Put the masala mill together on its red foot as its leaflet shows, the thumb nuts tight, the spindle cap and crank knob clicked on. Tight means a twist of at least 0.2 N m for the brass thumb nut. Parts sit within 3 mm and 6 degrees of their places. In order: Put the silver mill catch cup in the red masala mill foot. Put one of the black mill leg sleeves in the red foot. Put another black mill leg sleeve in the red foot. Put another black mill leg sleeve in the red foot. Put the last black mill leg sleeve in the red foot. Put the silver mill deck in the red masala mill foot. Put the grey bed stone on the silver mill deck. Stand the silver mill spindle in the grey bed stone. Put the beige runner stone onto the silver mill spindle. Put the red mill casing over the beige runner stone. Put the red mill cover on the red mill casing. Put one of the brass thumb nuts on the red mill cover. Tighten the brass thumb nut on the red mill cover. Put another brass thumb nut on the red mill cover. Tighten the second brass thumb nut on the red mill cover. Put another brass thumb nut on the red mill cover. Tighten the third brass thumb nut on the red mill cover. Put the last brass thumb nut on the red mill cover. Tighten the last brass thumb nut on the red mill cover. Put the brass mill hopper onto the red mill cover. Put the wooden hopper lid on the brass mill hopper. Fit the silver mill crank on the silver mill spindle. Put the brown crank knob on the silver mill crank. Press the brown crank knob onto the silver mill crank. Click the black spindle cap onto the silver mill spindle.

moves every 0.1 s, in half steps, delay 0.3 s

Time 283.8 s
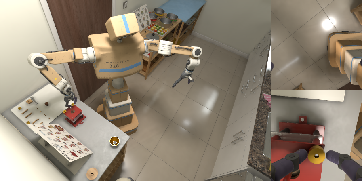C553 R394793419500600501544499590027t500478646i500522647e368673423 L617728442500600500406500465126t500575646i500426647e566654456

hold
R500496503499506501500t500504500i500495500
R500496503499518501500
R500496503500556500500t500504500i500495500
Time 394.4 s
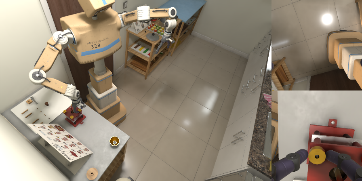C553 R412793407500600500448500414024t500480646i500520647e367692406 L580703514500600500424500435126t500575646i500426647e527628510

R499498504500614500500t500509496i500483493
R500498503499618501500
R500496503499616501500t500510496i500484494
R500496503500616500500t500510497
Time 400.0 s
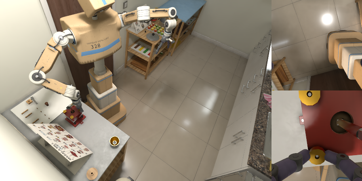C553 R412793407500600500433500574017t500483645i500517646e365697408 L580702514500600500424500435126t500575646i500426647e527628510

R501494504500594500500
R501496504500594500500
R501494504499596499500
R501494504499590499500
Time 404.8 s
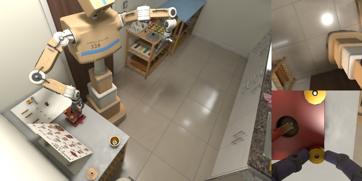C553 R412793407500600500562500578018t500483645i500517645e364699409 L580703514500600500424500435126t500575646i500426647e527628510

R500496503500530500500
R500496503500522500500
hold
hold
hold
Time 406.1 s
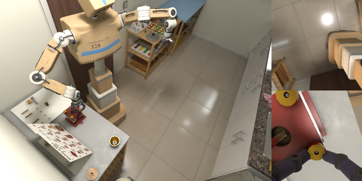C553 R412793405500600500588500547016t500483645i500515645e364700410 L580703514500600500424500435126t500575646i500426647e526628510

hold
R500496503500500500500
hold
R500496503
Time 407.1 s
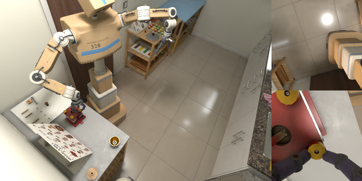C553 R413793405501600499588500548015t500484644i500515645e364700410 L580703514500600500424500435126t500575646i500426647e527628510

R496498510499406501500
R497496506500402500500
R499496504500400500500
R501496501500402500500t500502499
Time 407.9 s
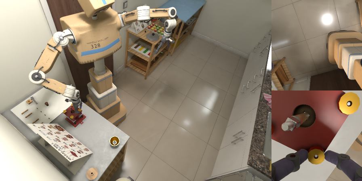C553 R412793407500600500504500600023t500479645i500519645e364698409 L579702514500600500424500436126t500575646i500426647e527628510

R500498503499426499500
R500498503499466501500t500503499
Ri500495499
hold
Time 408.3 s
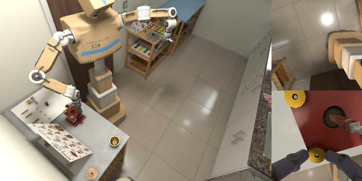C553 R412793407500600500435500576022t500480645i500519645e364697408 L580703514500600500424500435126t500575646i500426647e527628510

Rt500500501i500499500
R499496501500504500500t500506499i500487496
R499496501500510500500t500512496i500480492
R499498501500530500500
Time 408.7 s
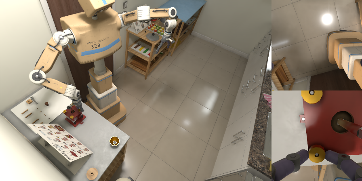C553 R412793407500600500425500566022t500481644i500519646e365697408 L580703514500600500424500435126t500575646i500426647e527628510

R499498501500558500500t500514494i500477490e501498499
R497498500500576500500t500517493i500473488
R497498500500578500500t500520491i500471485
R497496500500580500500t500522489i500467482
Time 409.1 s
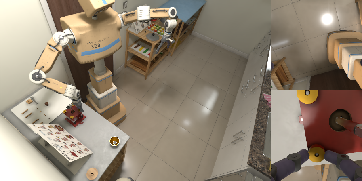C553 R412793407500600500432500573020t500482645i500518646e365697408 L580703514500600500424500435126t500575646i500426647e527628510

R499496501500580500500t500523488i500465480
R500498503500580500500t500526486i500462477
R500496503500500500500
hold
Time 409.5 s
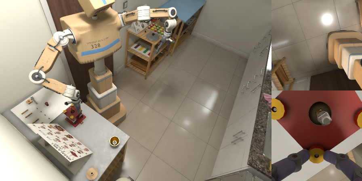C553 R412793407500600500483500599018t500482645i500517645e364697409 L580703514500600500424500435126t500575646i500426647e527628510

hold
hold
hold
R500496503500506500500
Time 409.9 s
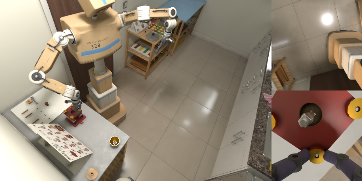C553 R412793407500600501498499600017t500483644i500517645e364698409 L580703514500600500424500436126t500575646i500426647e527628510

R500496503500530500500
R500496503500552500500
R500496503499540501500
hold
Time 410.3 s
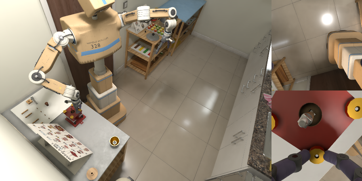C553 R412793407500600501503499600018t500483644i500517645e364698409 L580703514500600500424500435126t500575646i500426647e527628510

hold
hold
Rt500513494i500479491
Rt500499500i500499500
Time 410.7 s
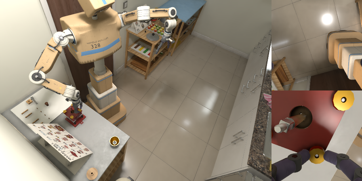C553 R412793407500600500524500597018t500483644i500517645e364698409 L580703514500600500424500435126t500575646i500426647e527628510

Rt500498500i500502500
hold
hold
hold
R500476503t500494500i500506500
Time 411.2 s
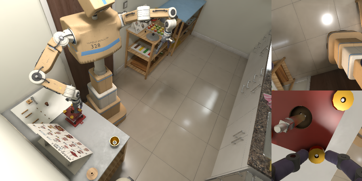C553 R412793407500600500524500597023t500480645i500520646e364698409 L580703514500600500424500435126t500575646i500426647e527628510

R500456503t500478501i500522500
R500450503t500466501i500533501
R500456503i500528501e499476490
R500472503e504480490
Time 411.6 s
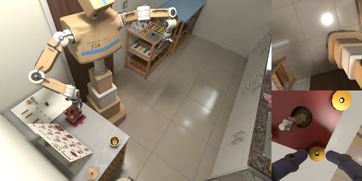C553 R412789407500600500525500597030t500476645i500523646e364698409 L580703514500600500424500435126t500575646i500426647e527628510

R500488503t500496500e504494496
hold
hold
hold
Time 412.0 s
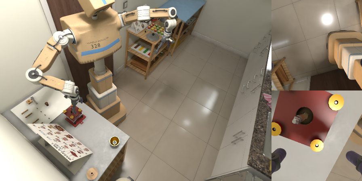C553 R412782407500600500525500597092t500445646i500553647e363693407 L580703514500600500424500435126t500575646i500426647e527628510

B502501499
B504502498
B507504498
B511506497
B514507495
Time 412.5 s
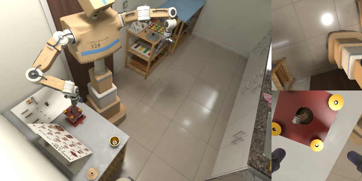C553 R411782407500600500525500597093t500445646i500554647e363693407 L580702514500600500424500436126t500575646i500426647e527628510

B516508494
B519510493
B523512492
B525512491
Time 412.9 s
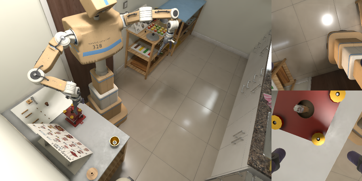C553 R415782405500600500526500597093t500445646i500554647e367693406 L585703510500600500423500436126t500575646i500426647e532628507

B527514490
B530516489
B533517489
B535517488
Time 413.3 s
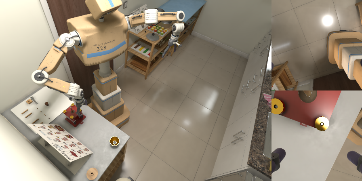C553 R422782401500600500528500596093t500445646i500554647e374693404 L594703503500600500421500438126t500575646i500426647e541628501

B536518487
B538519486
B540520486
B542521486
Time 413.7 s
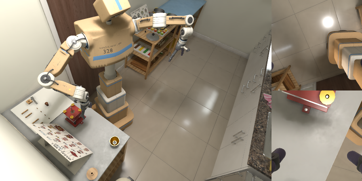C553 R433782396500600500532500595093t500445646i500554647e384693400 L608703491500600500419500441126t500575646i500426647e555628491

B542521485
B544522484
B544523484
B544523485
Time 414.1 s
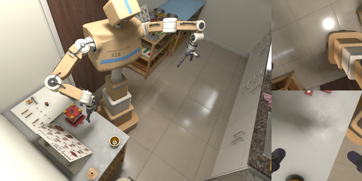C553 R445782388500600500536500593093t500445646i500554647e397693395 L624703476500600500417500445126t500575646i500426647e571628478

B545522485
B545522484
B546523483
B544522484
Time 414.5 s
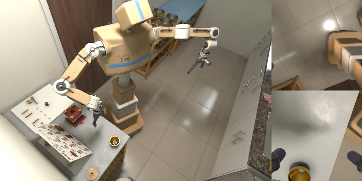C553 R459782379500600500540500592093t500445646i500554647e411693388 L642703458500600500414500449126t500575646i500426647e589628463

B544523485
B543522485
B543521485
B541521485
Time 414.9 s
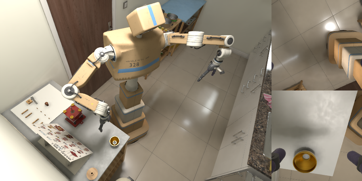C553 R472782370500600500545500589093t500445646i500554647e425693381 L659703440500600500412500453126t500575646i500426647e606628447

B539520486
B538519487
B537518487
B533517488
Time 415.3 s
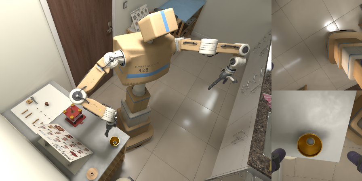C553 R484782360500600500549500587093t500445646i500554647e437693373 L674703421500600500410500457126t500575646i500426647e622628431

B532516489
B530515490
B528514490
B524513491
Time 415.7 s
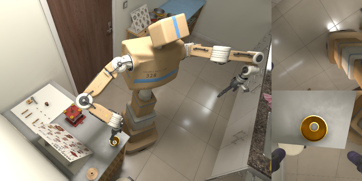C553 R494782351500600500552500585093t500445646i500554647e448693366 L687703404500600500408500461126t500575646i500426647e635628416

B521511492
B519509493
B517509494
B513507495
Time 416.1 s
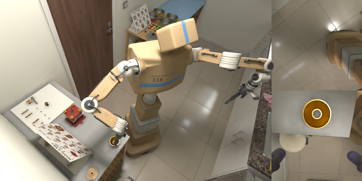C553 R502782344500600501555500584093t500445646i500554647e456693360 L696703392500600500407500463126t500575646i500426647e644628405

B510505497
B507504498
B504502498
hold
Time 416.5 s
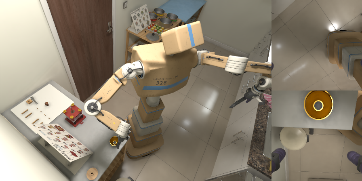C553 R506782340500600501556500583093t500445646i500554647e460693357 L701703384500600500406500465126t500575646i500426647e649628398

hold
hold
hold
hold
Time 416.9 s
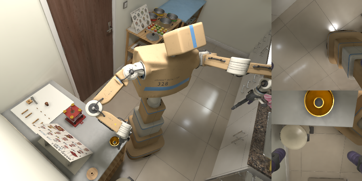C553 R507782339500600500557500582093t500445646i500554647e462693356 L702703382500600500406500466126t500575646i500426647e651628396

R489516511500504500500
R474536522500510500500
R461554532500516500500
R453568538497522500500
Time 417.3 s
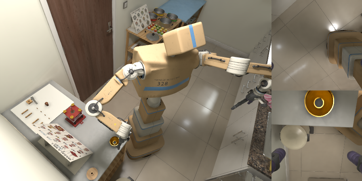C553 R507782338500600500557500582093t500445646i500554647e462693356 L702703382500600500406500466126t500575646i500426647e651628396

R450572540497524500500
R453568540499524499500
R461556532499518499500
R473538524497512500500
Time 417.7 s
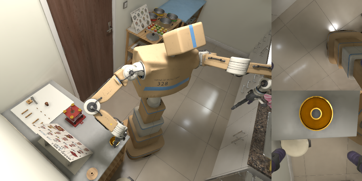C553 R499794344500600501566500575093t500445646i500554647e457696362 L702703382500600500406500466126t500575646i500426647e651628396

R486518514
hold
R501498504500500500500
hold
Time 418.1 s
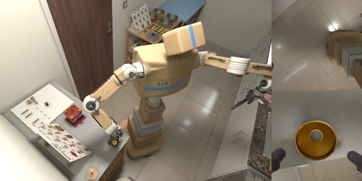C553 R491807351500600500576500565093t500445646i500554647e454699367 L702702382500600500406500466126t500575646i500426647e651628396

R501498501
R500512503
R501526504
R501534504
